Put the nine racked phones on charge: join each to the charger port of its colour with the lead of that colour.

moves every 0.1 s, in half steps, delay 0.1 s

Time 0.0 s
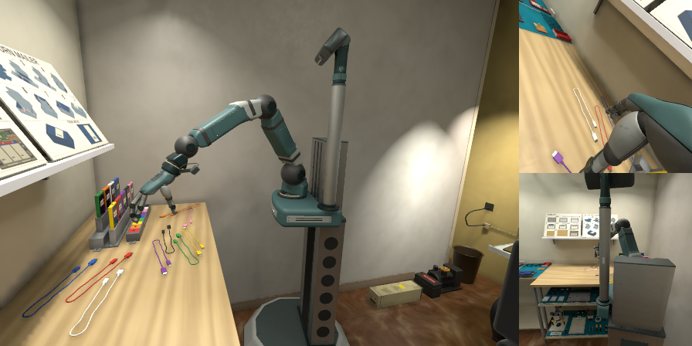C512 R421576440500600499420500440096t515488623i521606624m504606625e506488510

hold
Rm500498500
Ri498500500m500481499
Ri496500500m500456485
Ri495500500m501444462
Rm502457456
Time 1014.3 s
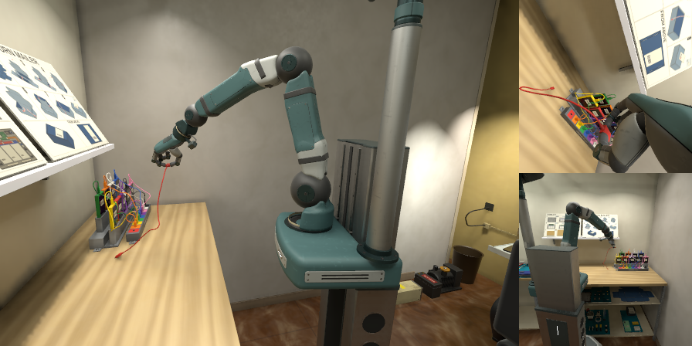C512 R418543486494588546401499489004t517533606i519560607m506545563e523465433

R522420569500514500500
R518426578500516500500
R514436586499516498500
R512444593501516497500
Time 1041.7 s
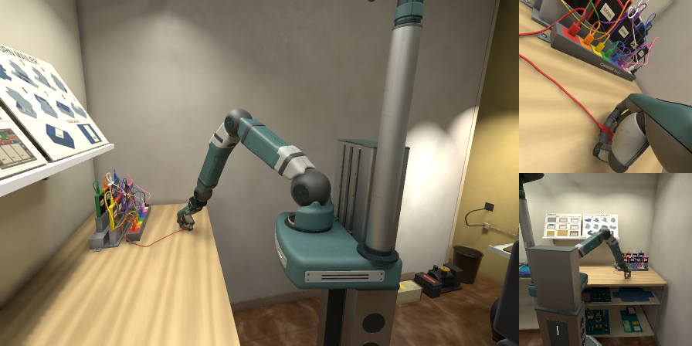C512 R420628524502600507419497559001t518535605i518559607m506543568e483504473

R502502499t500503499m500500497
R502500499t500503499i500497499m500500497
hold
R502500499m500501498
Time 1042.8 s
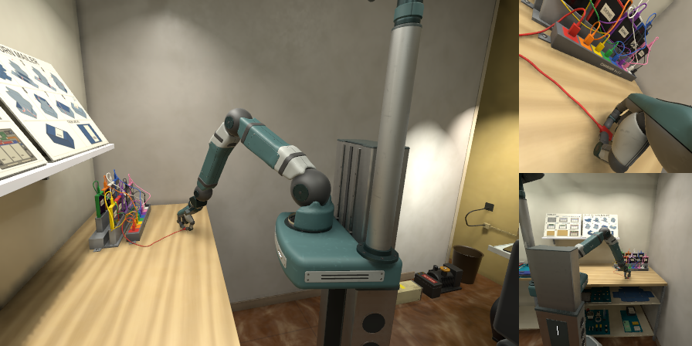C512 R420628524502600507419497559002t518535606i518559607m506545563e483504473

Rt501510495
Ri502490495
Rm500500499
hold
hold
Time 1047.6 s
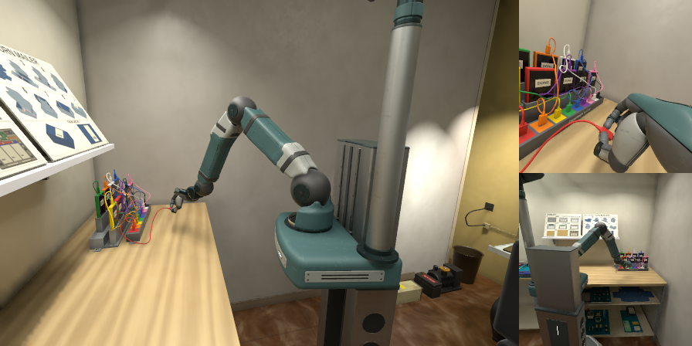C512 R403599520438578500467474591001t518536606i518558608m507545563e486494466

R460452485480516548500
R458454486478512549500
R458454486476510550500
R457452484476508551500
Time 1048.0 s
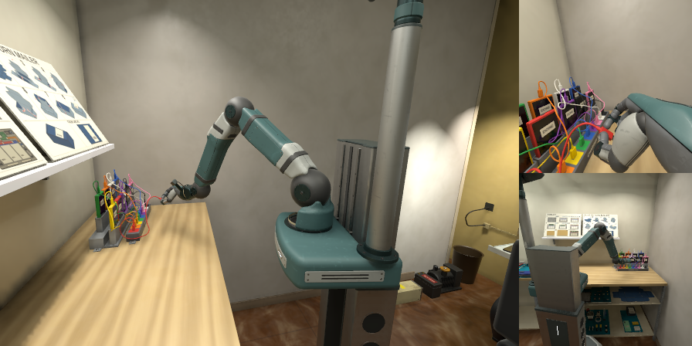C512 R394589518416555497483479596001t518536606i519558608m507545563e484495465

R455452483476504550500
R446456481475500548500
R433458479476496543500
R422468478482494531500
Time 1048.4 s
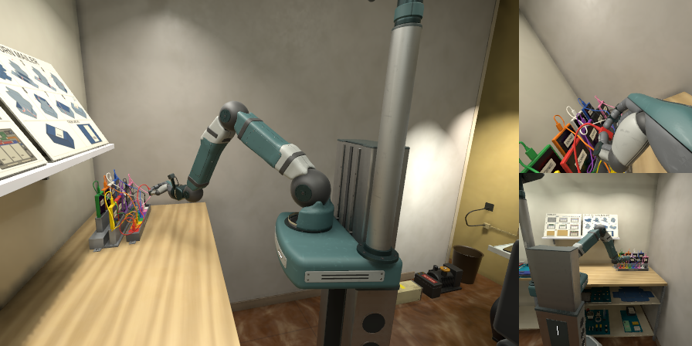C512 R380577513402517491490495599001t518536606i519558608m507545563e478500463

R418476478489492518500
R418486480495492510500
R422494478499492503500
R436510483502494499500t501510495i502490494
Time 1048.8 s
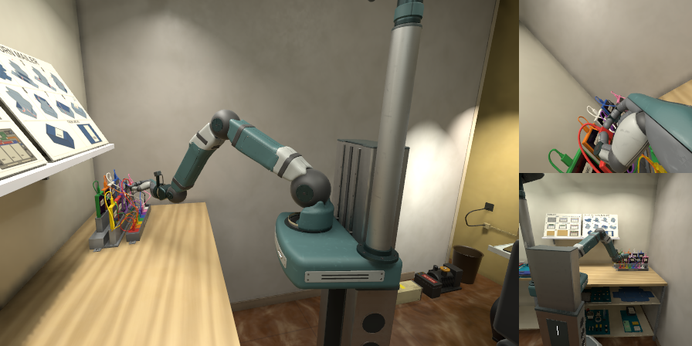C512 R363573508402507484484499599001t518536606i519558608m507545563e472507461

R454522487502496499500
R470532493500496500500
R482534495
R493522498
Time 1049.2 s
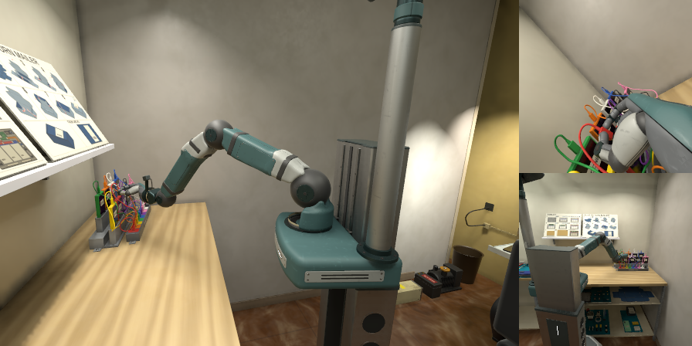C512 R355578506402507481481499598001t517536606i519558608m507545563e468514460

hold
hold
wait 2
R500500500
hold
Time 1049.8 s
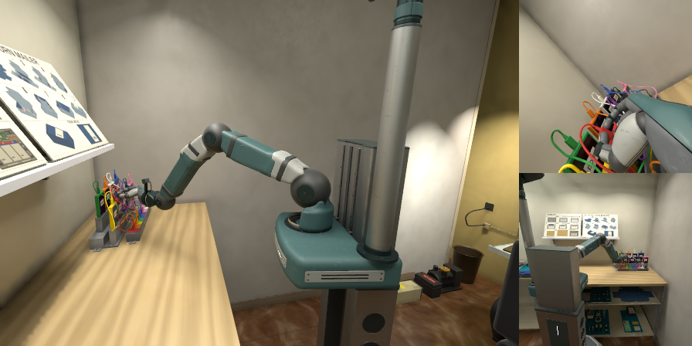C512 R355580506402507481481498598001t517536606i519558608m507545563e467516461

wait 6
R500508508499502498500
R499518517
R498522521t502509496i501491494
R500524519500502500500t501510495i501491495
R499522517500502500500
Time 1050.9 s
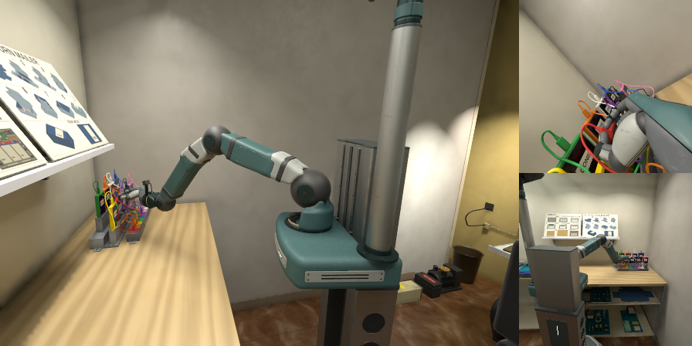C512 R355583509402508482482499598001t517536606i518558608m507545563e466520462

R497524518500502500500t501510495
R495522518500502500500
R497522516
R492512509
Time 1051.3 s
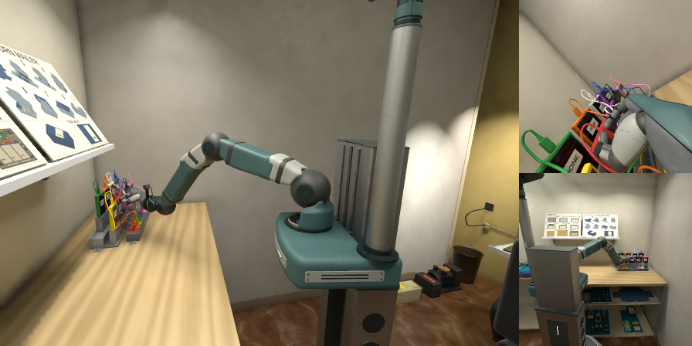C512 R354588513402508484484499599001t517536606i518558608m507545563e465526464

R490504501
R493502498
hold
R498500501
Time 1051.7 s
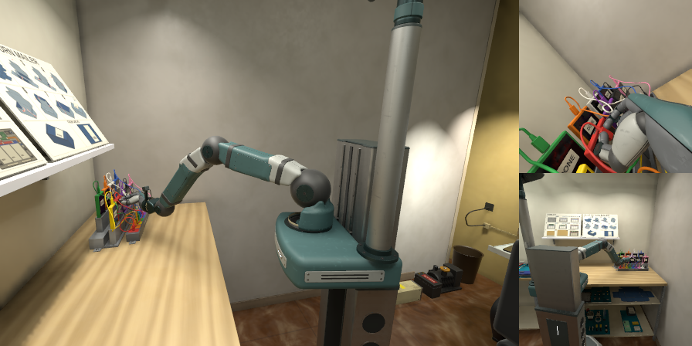C512 R352589513402508484484499599001t517536606i518558608m507545563e465527464

hold
hold
hold
hold
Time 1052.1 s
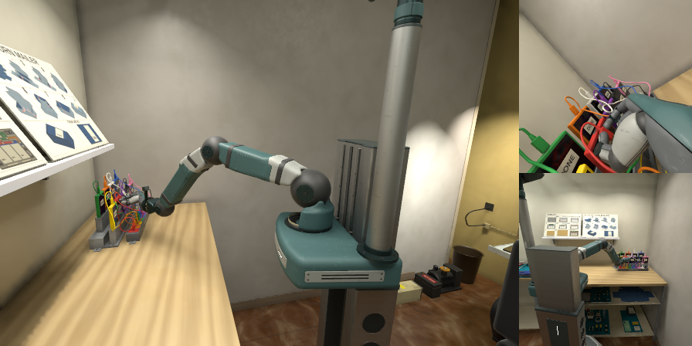C512 R352589513402508484484499599001t517536606i518558608m507545563e465527464

R496502499t501508496i501493496
Rt501506497i501494497
R493502498t501505498i501495497
R493502498i501495498
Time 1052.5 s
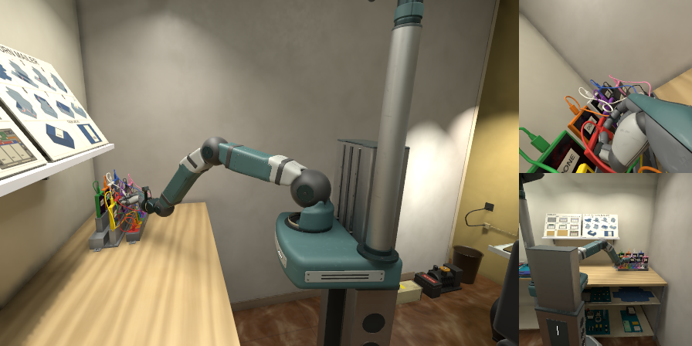C512 R352590513402508483483499599001t517536606i518559608m507545563e464528464

R491500499500500500500t501504499i501496498
R491500499
Rt500503499m500500501
Ri500496499m500500502
Rt500502500
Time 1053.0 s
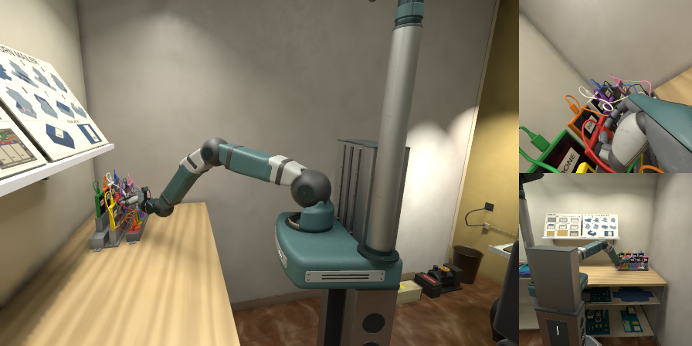C512 R351590513402508483483499599001t517536605i519559608m507545563e464528464

Rm500500502
Ri501497499
hold
Rm500499501
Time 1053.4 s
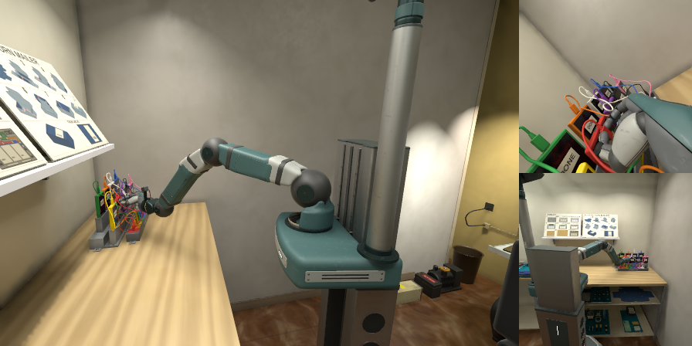C512 R351590513402508483483499599001t517536605i518559608m507545565e464528464

hold
hold
hold
hold
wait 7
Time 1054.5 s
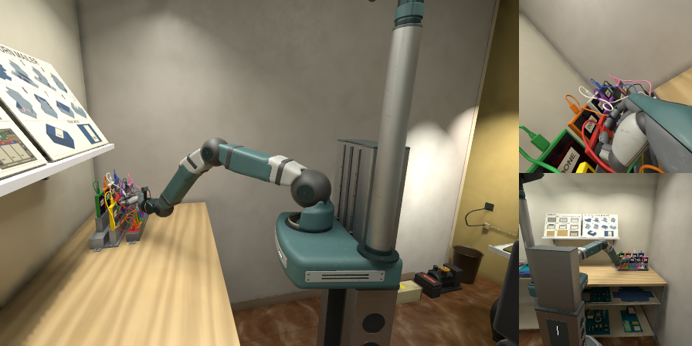C512 R351590513402508483483499599001t517536605i519559607m507544566e464528464

hold
hold
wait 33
Rt501503500i500495499m500500501
Rt501507497i501491496
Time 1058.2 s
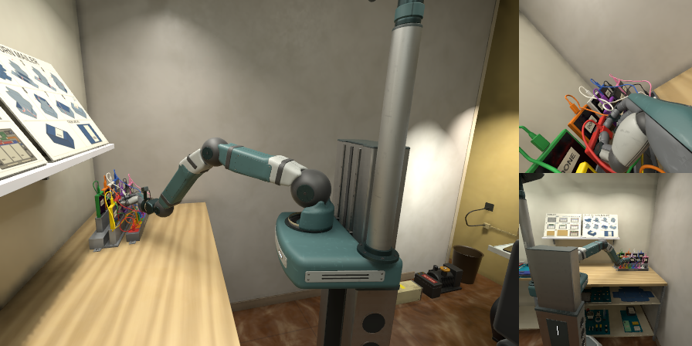C512 R351590513402508483483499599001t517536605i519559607m507544566e464528464

Rt502512495i502487494m500501500
Rt502514494i503486493m500501498
Rm500500497
R491498499m500500497
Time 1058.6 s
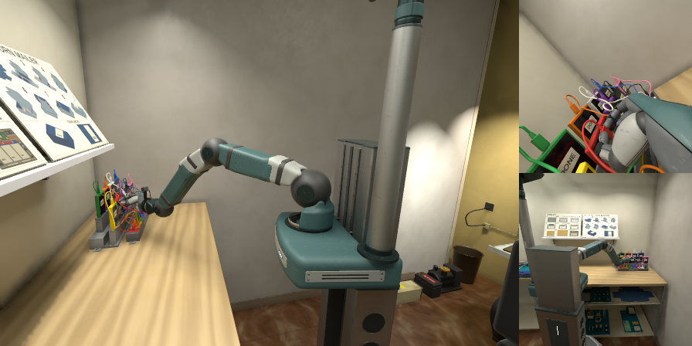C512 R351590513402508483483499599001t517536605i518559608m507544566e464528464

Rt502514493i503486492
hold
hold
hold
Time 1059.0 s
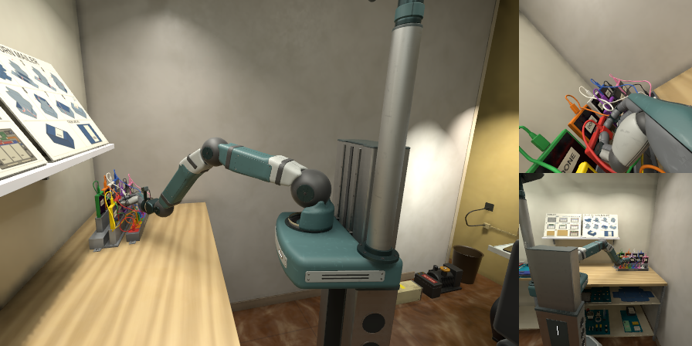C512 R351590513402508483483499599001t517536605i518559608m507544564e464528464

hold
hold
hold
hold
hold
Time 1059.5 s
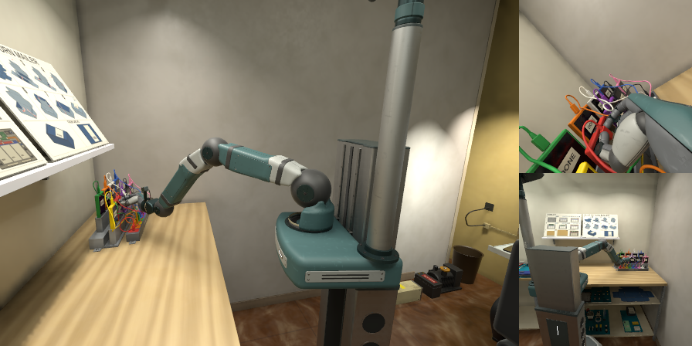C512 R351590513402508483483499599001t517536605i518559608m507544563e464528464

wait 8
R497492499
R501486502498500501500
R501476502496500499500
R498470501492500500500t503513494i503487493m500501499
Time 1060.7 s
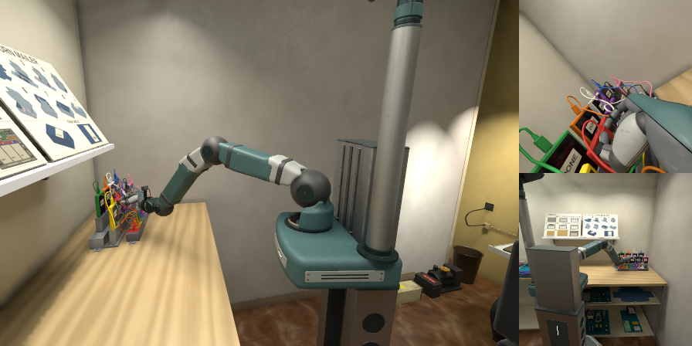C512 R352589513402508483483500599001t516536605i518559608m507544563e465527464

R497466499492500500500
R497468497492500500500
R492474496494500502500
R489484497496500501500i493491495
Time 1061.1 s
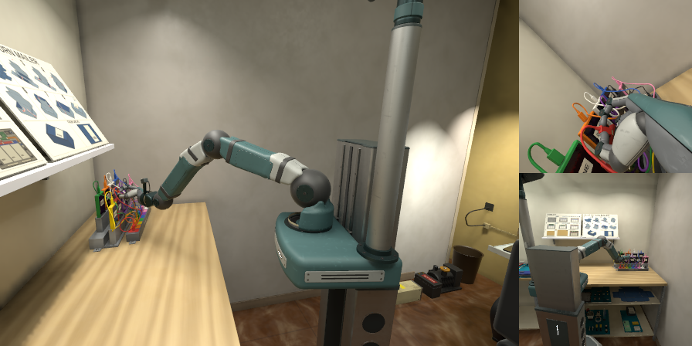C512 R351582512402506483483505598000t516537606i528556608m507545563e466521463

R486494496
R486502496498498501500i494489494
Rt503513493i498487492
R497502499
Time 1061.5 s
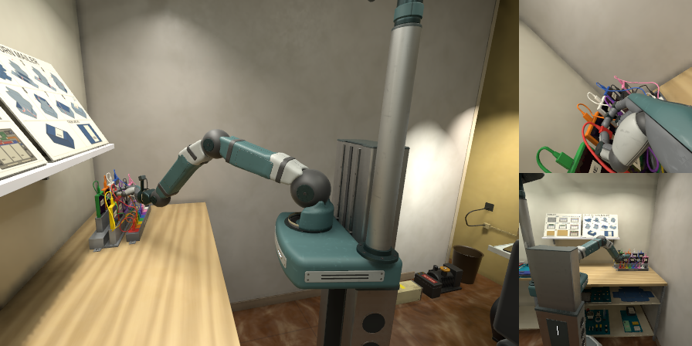C512 R348580512402505482483507598000t516537606i520559609m507545563e465522462

hold
hold
hold
hold
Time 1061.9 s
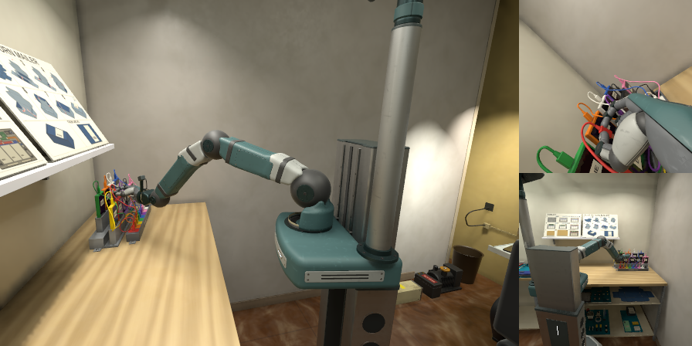C512 R348580512402505482482507598000t517537606i523558609m507545563e465522462

hold
hold
hold
hold
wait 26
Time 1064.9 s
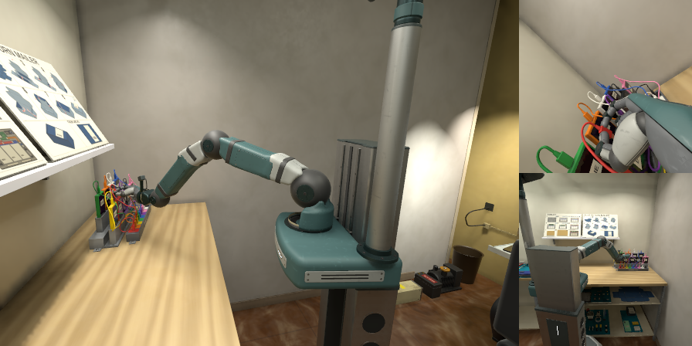C512 R348580512402505482482507598000t516537606i523558609m507545563e465522462

hold
hold
hold
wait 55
R516500503500502500500t503512493i498487492
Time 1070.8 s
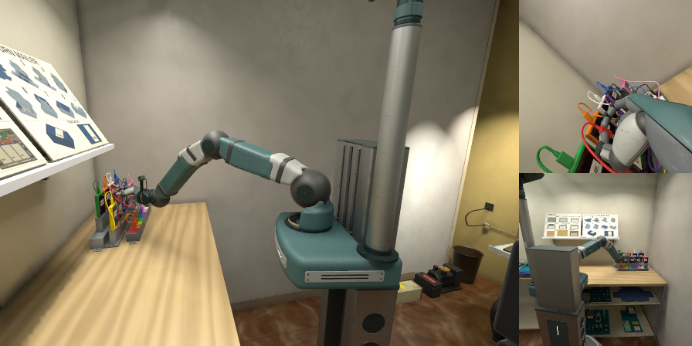C512 R348580512402505482482507598000t516537606i523558609m507545563e465522462

R529500506t502511494i497489493
R535500497504502499500t502509495i498490494
R532502490506500500500
R528504483507500502500t502509496i502490495
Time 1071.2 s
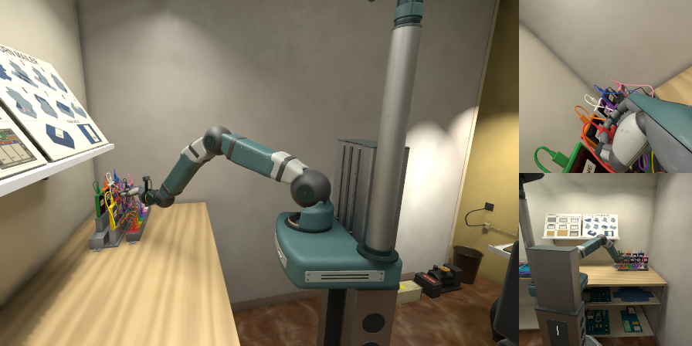C512 R354581512402506483484506598001t516536607i518559609m507545563e467519463

R522502483507498502500i501491495
R513502488t502508496
hold
R500500500500500500500
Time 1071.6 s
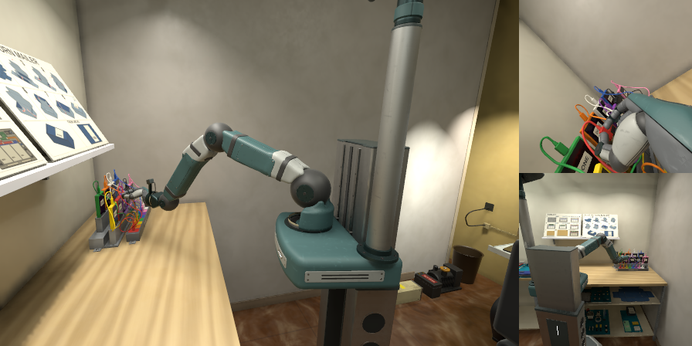C512 R358581509402506483483502599001t517536607i518558609m507545563e468516462

R498498501
hold
Rt502508496i502492495
hold
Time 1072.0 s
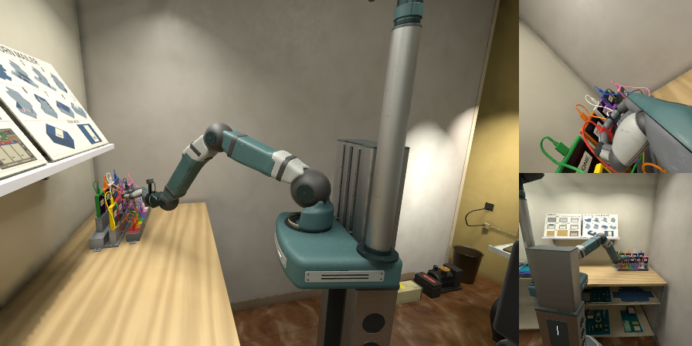C512 R358581509402506483483502599001t517536607i518558609m507545563e468516462

hold
R503508489500498500500
R507516475
R507520470500496500500
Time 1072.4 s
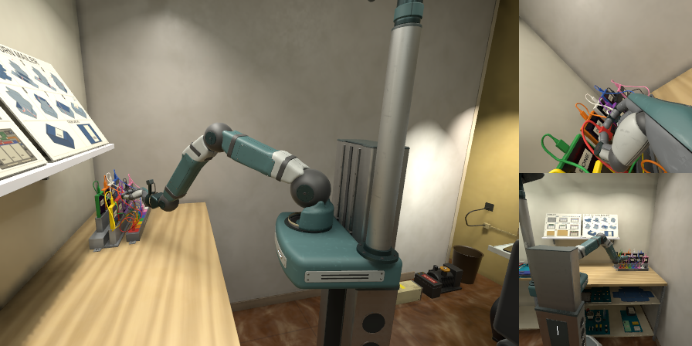C512 R358582507402506482482502598001t517536607i519558609m507545563e468516462

R507520470
R506520471500496500500
R506520471500496500500
R507520470500496500500
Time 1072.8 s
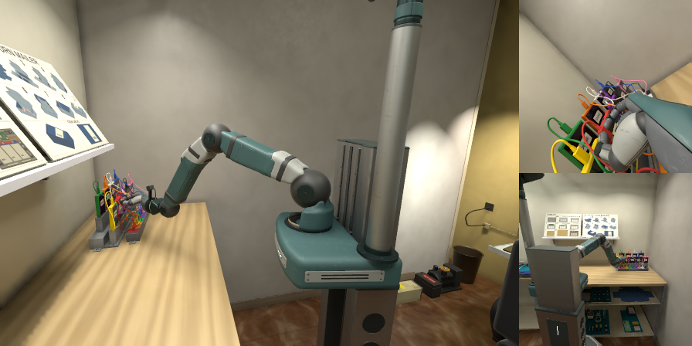C512 R360587500402506480480502598001t517536607i519558609m507545563e466517460

R508518472500496500500
R505510482
hold
R499500498
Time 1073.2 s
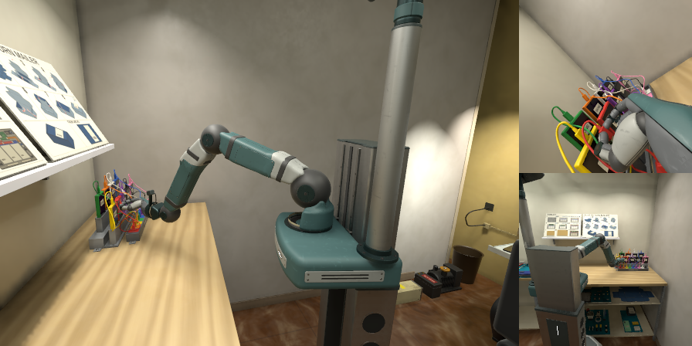C512 R361589496403506478478502598001t517536607i519558609m507545563e466517459

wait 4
R496496495
R491492490501498502500
R489492491
R489496493500498500500
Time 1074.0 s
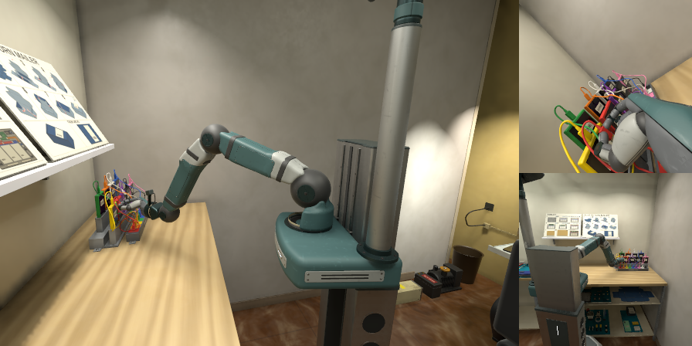C512 R360589495403505477477502597001t517536607i519558609m507545563e465517458

R490498495
R490500495
R492500496
hold
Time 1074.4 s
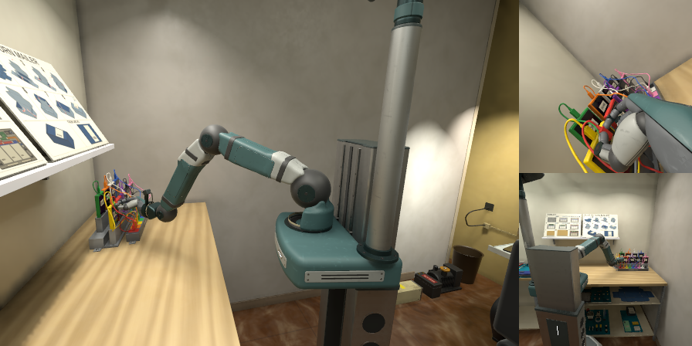C512 R358588494403505476476502597001t517536607i519558609m507545563e465518457

R500498500500500500500
hold
hold
hold
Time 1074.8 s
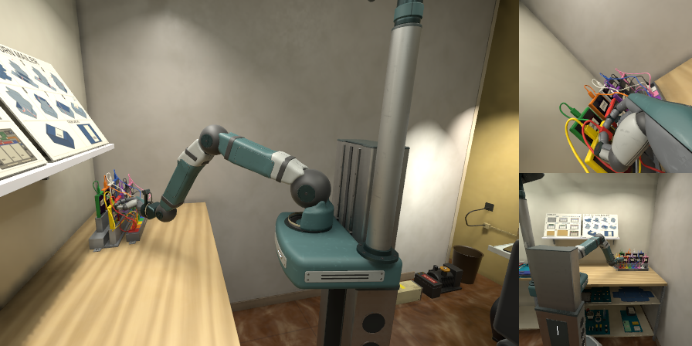C512 R358588494403505476476502597001t517536607i519558609m507545563e465518457

hold
R497500499t501507497i501493497
Rt501506497i500494497
R496500499t501505498
R496500499i500495497m500499501
R496500499t501504498
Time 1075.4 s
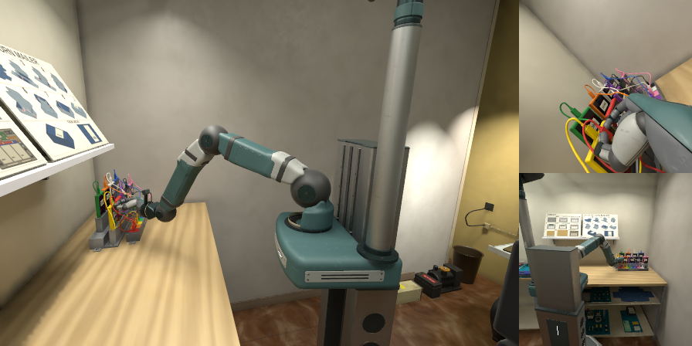C512 R357588494403505476476502597001t517536607i518558609m507545563e465518457

R495500497i501495498m500499502
R493500498
R493500498500500500500i501495498m500500502
R493500498
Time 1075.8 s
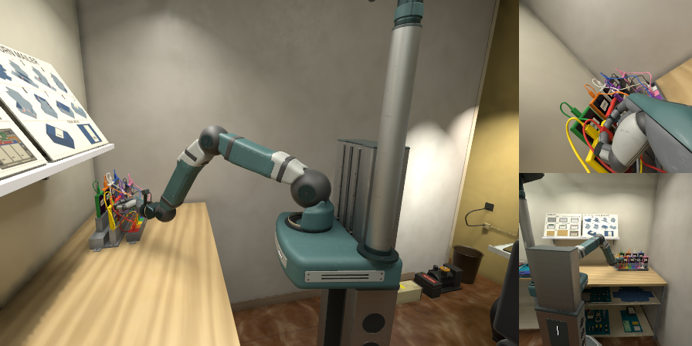C512 R357588494403505476476502597001t517536606i518559609m507544564e464518457

hold
Rm500500501
hold
hold
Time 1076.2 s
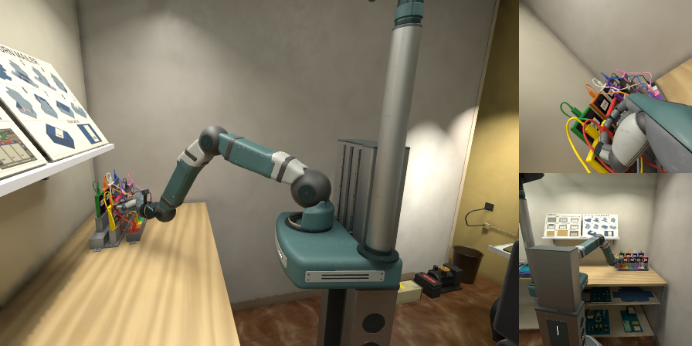C512 R357588493403505476476502597001t517536605i518559608m507544566e464518457

Rm500500501
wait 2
R491500499t501503500i501496498
Rm500500501
Rm500499502
Rt501502501i500496499
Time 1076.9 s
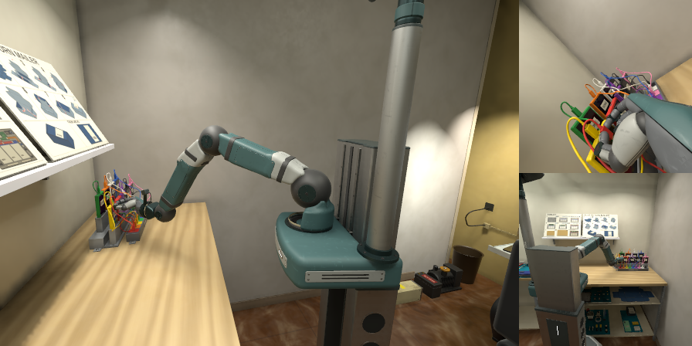C512 R357588493403505476476502597001t517536605i519559608m507544567e464518457

Rm500500502
hold
Rm500500502
hold
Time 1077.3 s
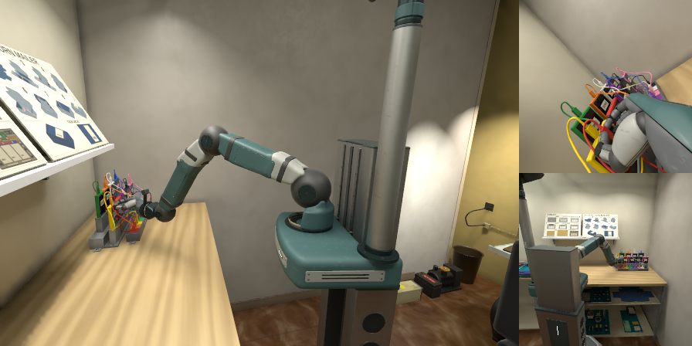C512 R357588493403505476476502597000t517536605i518559608m507544570e464518457

Ri501497499
hold
hold
R491502499499500496500t501501501m500500501
R491502499498500492500
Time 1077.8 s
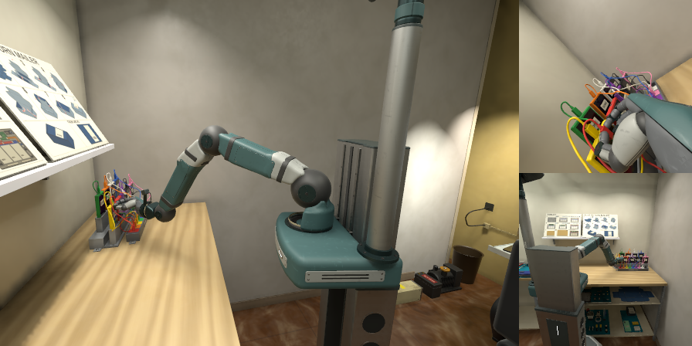C512 R357588493403505476476502597000t517536605i519559608m507543571e464518457

R491502499498500492500
hold
R491504499501500502500
R491502499503500510500
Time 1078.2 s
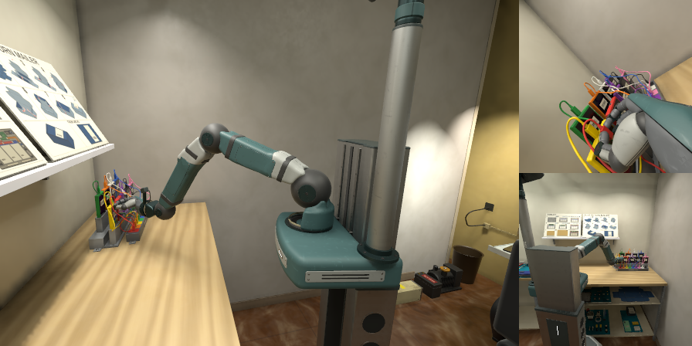C512 R357588493403508476476504597000t517536605i519559608m507543571e465517457

R489502499506500511500
R489500499506500511500
R491500499501500504500
R491502499498500492500
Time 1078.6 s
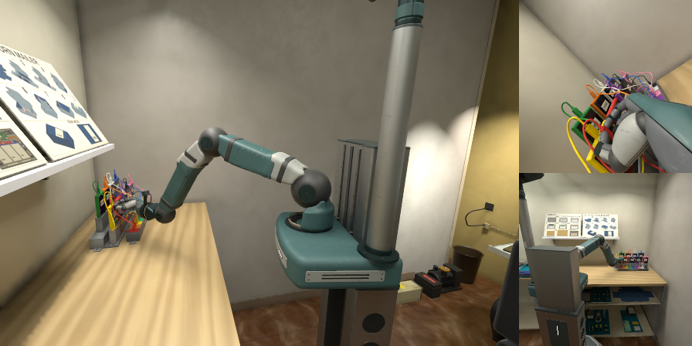C512 R357588493403503476476500597000t517536605i519559608m507543571e464520457

R491502499496500487500
R491502499496500489500
R489502499499500498500
R489502499502500506500
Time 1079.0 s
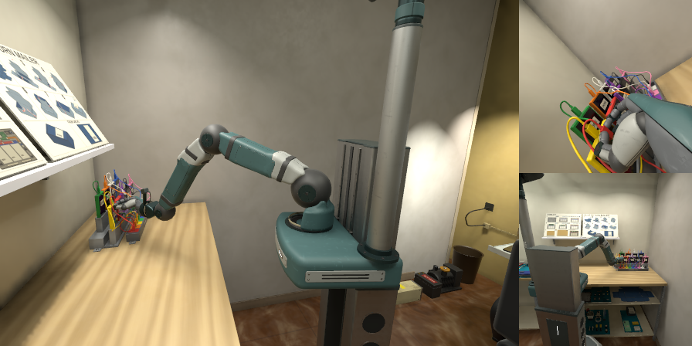C512 R357588493403508476476504597000t517536605i519559608m507543571e465517457

R489502499503500510500
R489500499504500507500
R491500499503500501500
R491500499499500496500
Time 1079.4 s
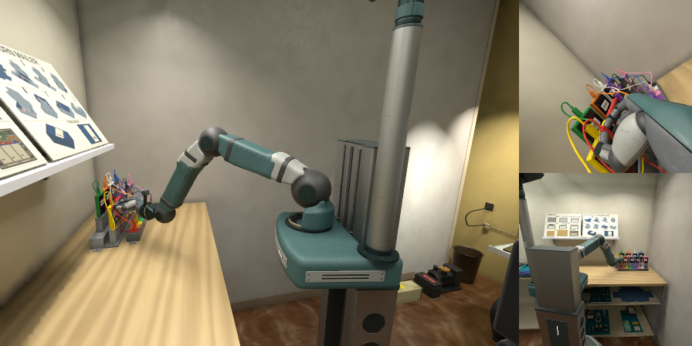C512 R357588493403504476476500597000t517536605i519559608m507543571e464519457

hold
hold
hold
R492500500t501503501i500495499
R494500500m500500498
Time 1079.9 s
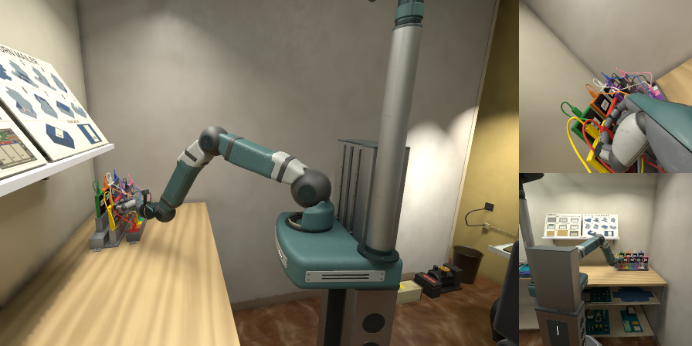C512 R357588493403505476476502597000t517536605i519559608m507543571e464519457

R496500501502500499500t501503500m500500497
R498500501504500501500
R498498501507500502500m500500498
R499498503511500503500
